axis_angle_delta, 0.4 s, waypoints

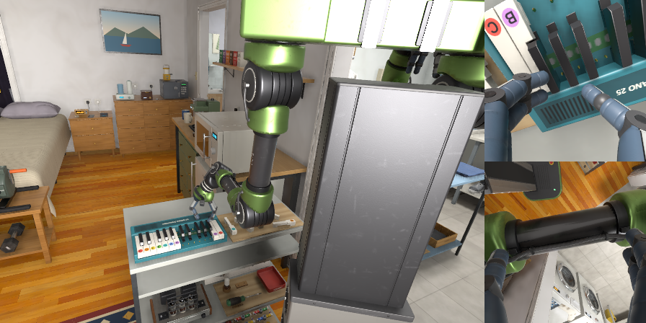R 274 -199 1612, 0 0 -100, 100 0 0, 126, tips 0 -75 146, 12 74 147, -12 74 147. L 395 477 928, -1 0 -100, -9 100 0, 37, tips 0 27 145, 12 -26 147, -12 -27 146. Base. Camera -619 191 1641, 92 12 -38, 15 -99 6

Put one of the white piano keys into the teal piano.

right position: 0.0 -0.1 0.0; rotation: 0.62 -0.77 0.15 0.1
left position: 9.3 -7.7 0.0; rotation: -0.01 -0.01 -1.00 40.8; gripper: 3.7; thumb: 0.0 0.0 0.1; index: 0.0 0.0 0.0; middle: 0.0 0.0 0.1
base: 0.0 0.0 0.0
